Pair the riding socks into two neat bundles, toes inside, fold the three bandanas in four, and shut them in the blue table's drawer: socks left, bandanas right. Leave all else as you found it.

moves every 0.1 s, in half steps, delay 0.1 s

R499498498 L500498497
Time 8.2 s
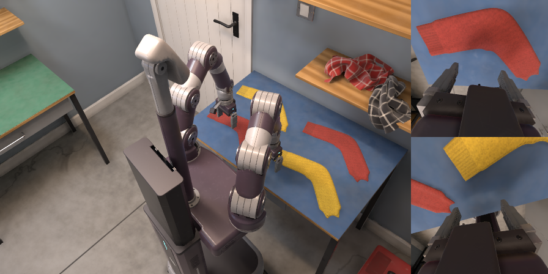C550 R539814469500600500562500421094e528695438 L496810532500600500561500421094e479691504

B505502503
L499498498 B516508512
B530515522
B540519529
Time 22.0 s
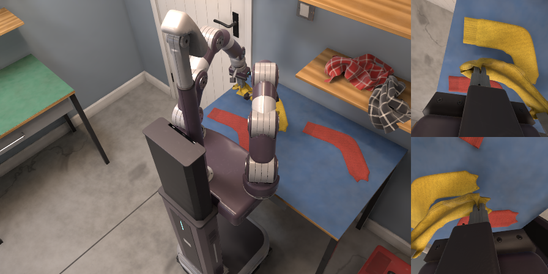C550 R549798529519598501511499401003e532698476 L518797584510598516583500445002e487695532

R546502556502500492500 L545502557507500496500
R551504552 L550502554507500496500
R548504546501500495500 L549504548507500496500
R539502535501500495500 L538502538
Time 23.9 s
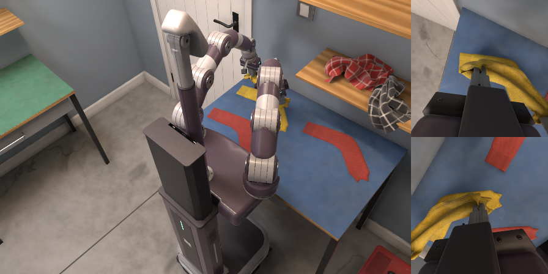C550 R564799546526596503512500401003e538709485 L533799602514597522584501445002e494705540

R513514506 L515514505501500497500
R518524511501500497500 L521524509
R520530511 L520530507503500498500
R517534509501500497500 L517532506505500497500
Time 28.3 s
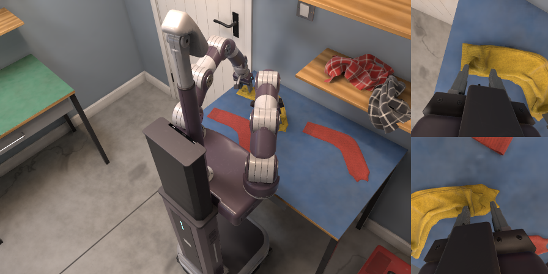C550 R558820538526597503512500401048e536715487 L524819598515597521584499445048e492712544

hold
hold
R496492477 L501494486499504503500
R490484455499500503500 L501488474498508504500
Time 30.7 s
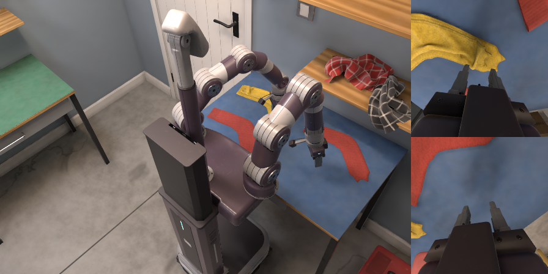C550 R593810463519598503513501401047e560689445 L558816540500600501520501402047e516709516

R560500444 L510510469498514501500
R561502446499500498500 L504516470500510500500
R558504453 L499518475500510500500
R553506460 L497518479499508498500
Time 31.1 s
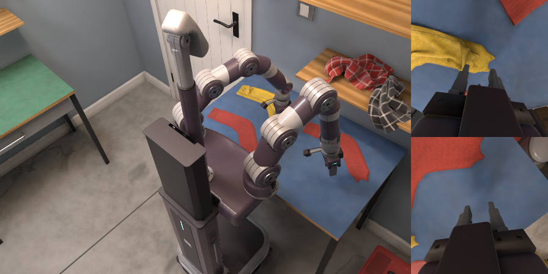C550 R605811452520598503512501401041e570690439 L560819534499600501511501401047e518711513

R543504471 L495514484499506498500
R530500480 L495508491
R516496491 L495504496500502500500
L497500499
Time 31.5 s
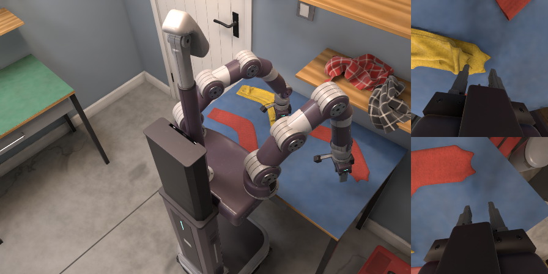C550 R612812447520598503512500401041e575691437 L560822531500600501508501400047e519711512

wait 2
R500498500
hold
L497498502
hold
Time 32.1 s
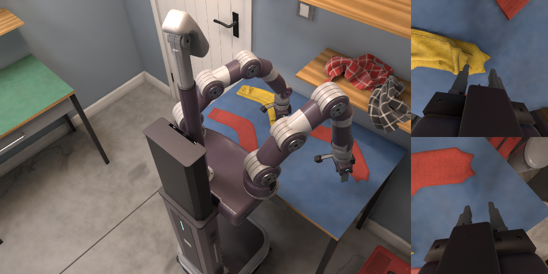C550 R612812447520598503512500401041e575691437 L560822532500600501508501400047e519712512

hold
hold
L497506502500500500504
L496518505
L497528506499500498506
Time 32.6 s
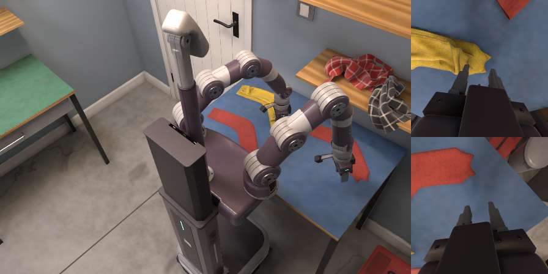C550 R612812447520598503512500401041e575691437 L560823532499600500508501400051e519713513

L497532506
L496524505
L497514502
L498510501
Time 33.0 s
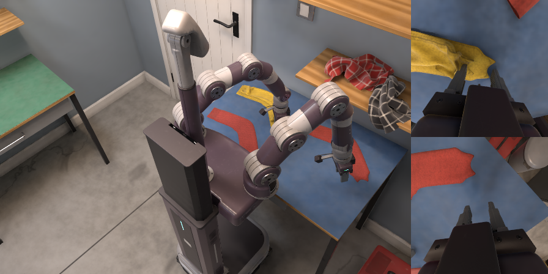C550 R612812447520598503512500401041e575691437 L559828533500600500508500400056e521716514

L497508502
L497506502
hold
L497504499
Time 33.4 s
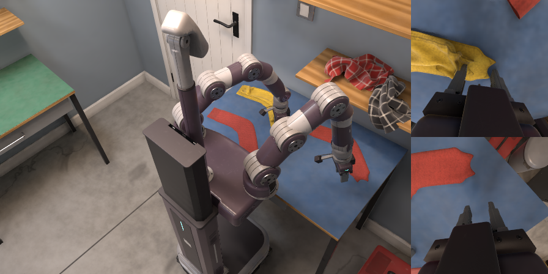C550 R612812447520598503512500401041e575691437 L559828533500600501508501400056e521716514

hold
L498504504497500499492
L497504506
L495504507498500501492
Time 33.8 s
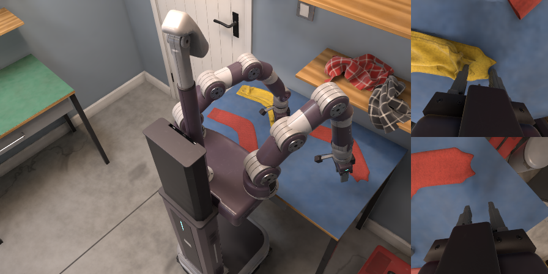C550 R612812447520598503512500401041e575691437 L559828534500600501508501400047e520716515

L496504509
L495504507497500499492
L496504509
L495504507500500500492
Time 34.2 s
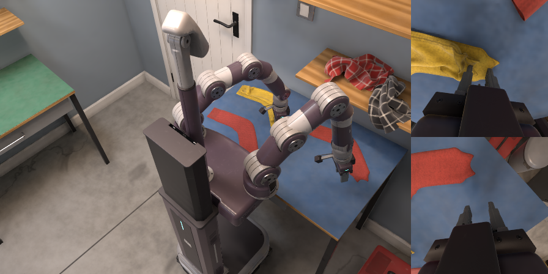C550 R612812447520598503512500401041e575691437 L559828536500600500508500400031e520717516

L496504509
L495504507498500501493
L496504509
L496504509500500500492
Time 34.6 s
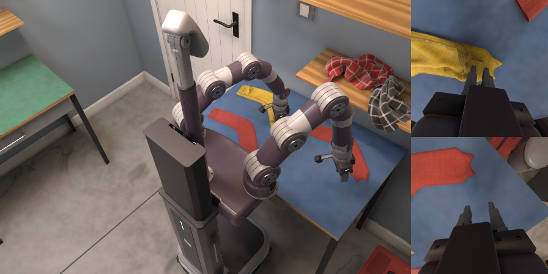C550 R612812447520598503512500401041e575691437 L559828537500600500508500400016e520717517

L494506510
L495504507500500500495
L494504510
L495506507
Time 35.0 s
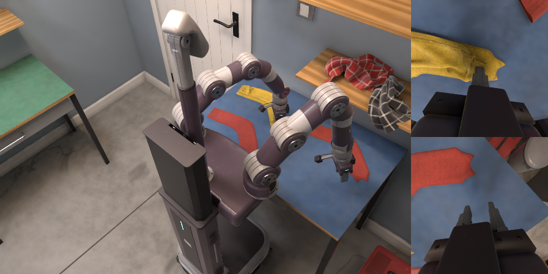C550 R612812447520598503512500401041e575691437 L559828539500600501508501400000e520718518

L496506505
hold
hold
L497496502500500500514
L497488502500500500520
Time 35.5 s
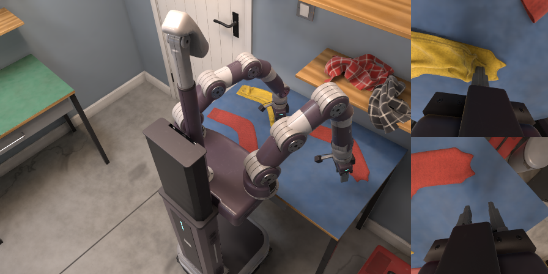C550 R612812447520598503512500401041e575691437 L559828540500600500508500400003e520717518

L497488499503500501500
L498492492507500500516
L498496485507500500500
L499496482507500500516
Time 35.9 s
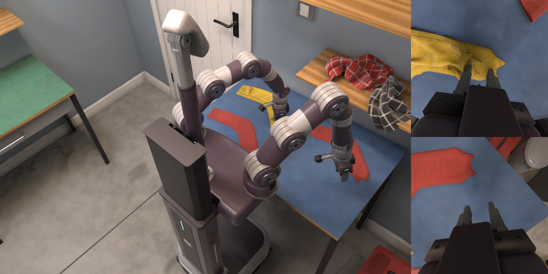C550 R612812447520598503512500401041e575691437 L559827538500600504508504400036e520716516

L499496478507500500500
L499498475507500500500
hold
L497498495
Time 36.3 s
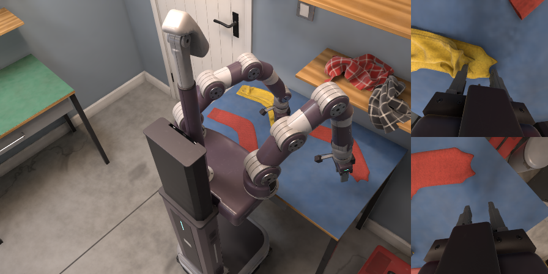C550 R612812447520598503512500401041e575691437 L559826534499600509508509401052e520714512

hold
hold
L498500501
L499506498
L501514497
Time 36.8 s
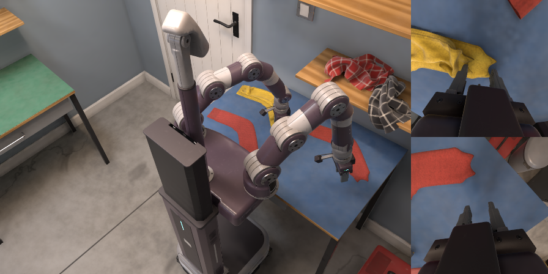C550 R612812447520598503512500401041e575691437 L559827534499600508508508401052e521715512

L499514498
L497510499
L498510501
L498508501
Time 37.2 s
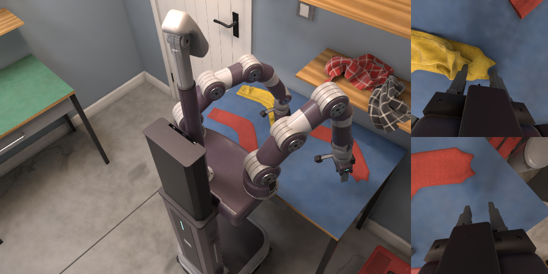C550 R612812447520598503512500401041e575691437 L560828534499600508507508401052e521716512

hold
L497506499
hold
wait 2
L498506501502500499493
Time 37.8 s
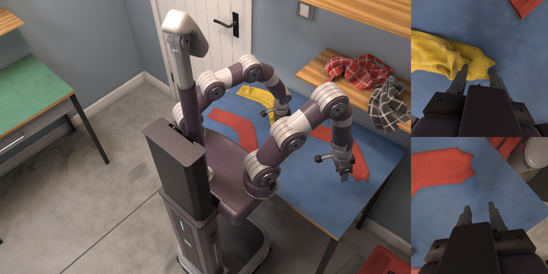C550 R612812447520598503512500401041e575691437 L560828534499600508507508401052e521716512

L498506504
L498504508502500499492
L497506511
L498506513502500499490
